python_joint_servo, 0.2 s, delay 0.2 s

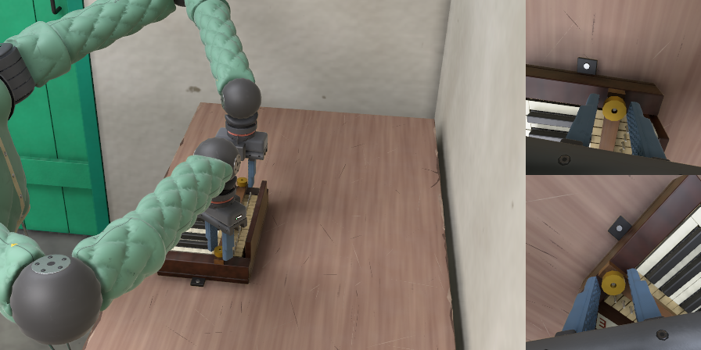R joints 100 38 -100 119 -86 82 -153, 646 -65 74, 1 1 -100, -80 60 0, 33. L joints 110 51 -112 122 -83 78 153, 648 200 72, 0 0 -100, 100 -8 0, 34. Torso joints 545. Base. Camera 892 -1284 1024, -11 84 -53, 99 13 1
right.servo_j([1.749, 0.668, -1.748, 2.081, -1.495, 1.434, -2.676])
right.gripper.move(0.033)
left.servo_j([1.912, 0.888, -1.952, 2.131, -1.454, 1.361, 2.679])
left.gripper.move(0.034)
torso.move(0.545)
base.move(0.000, 0.000, 0.000)

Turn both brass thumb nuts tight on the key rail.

right.servo_j([1.755, 0.666, -1.756, 2.079, -1.492, 1.430, -2.683])
right.gripper.move(0.016)
left.servo_j([1.911, 0.889, -1.952, 2.131, -1.453, 1.360, 2.685])
left.gripper.move(0.016)
